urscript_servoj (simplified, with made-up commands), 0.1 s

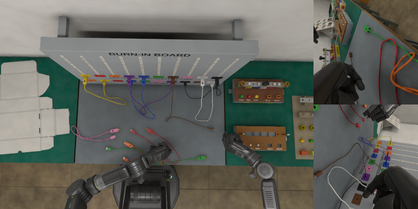R joints -30 65 19 102 123 -43 -136, 408 -424 163, 81 0 -59, 0 100 0, 16, tips 15 25 124, 15 69 125, 6 43 74, -10 40 66, -21 39 59. L joints 20 14 -60 110 18 -60 -36, 341 -91 59, 52 -2 -85, 4 100 0, 16, tips 17 -25 106, 17 -70 108, 7 -43 75, -10 -40 66, -21 -39 60. Torso joints 382. Base. Camera 402 -62 1275, 13 -1 -99, 1 -100 1
right: servoj([-0.5263, 1.1412, 0.3352, 1.7767, 2.1475, -0.7446, -2.3766])
right: rq_move(212)
right: set_thumb([0.015, 0.025, 0.124])
right: set_index([0.015, 0.069, 0.125])
right: set_middle([0.006, 0.043, 0.074])
right: set_ring([-0.010, 0.040, 0.066])
right: set_little([-0.021, 0.039, 0.059])
left: servoj([0.3405, 0.2394, -1.0463, 1.9223, 0.3110, -1.0488, -0.6343])
left: rq_move(212)
left: set_thumb([0.017, -0.025, 0.106])
left: set_index([0.017, -0.070, 0.108])
left: set_middle([0.007, -0.043, 0.075])
left: set_ring([-0.010, -0.040, 0.066])
left: set_little([-0.021, -0.039, 0.060])
set_torso([0.382])
set_base([0.000, 0.000, 0.0000])

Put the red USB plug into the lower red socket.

right: set_little([-0.021, 0.039, 0.058])
left: servoj([0.2518, 0.2315, -1.0065, 1.9562, 0.0867, -1.0565, -0.5212])
left: rq_move(213)
left: set_thumb([0.017, -0.025, 0.107])
